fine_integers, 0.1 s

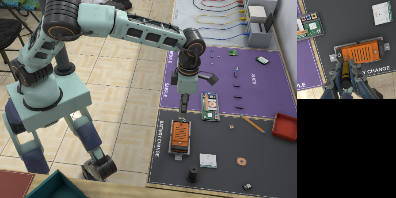R 408 384 108, 0 -1 -100, 78 -63 1, 13. Base. Camera 899 -98 856, -58 39 -72, 56 83 0
40779,38352,10824,28284,13488,10,1347,0,0,0

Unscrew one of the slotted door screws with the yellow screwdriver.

40847,38322,10821,28020,14026,13,0,0,0,0
